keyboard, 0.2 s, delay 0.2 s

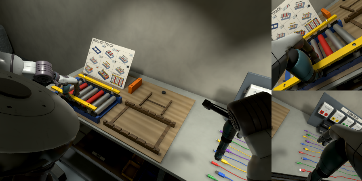R 341 475 376, 0 100 0, 72 0 70, 119, tips 21 -14 152, 30 130 154, 6 130 155. L -342 672 832, 2 100 2, -54 3 -84, 17, tips 22 -39 153, 30 -76 154, 6 -76 155. Base. Camera 795, 3 59 81, 100 -6 0

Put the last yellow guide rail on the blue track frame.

L> f1 z2 thumb 0 5 1 index 0 -4 1 middle 0 -3 1
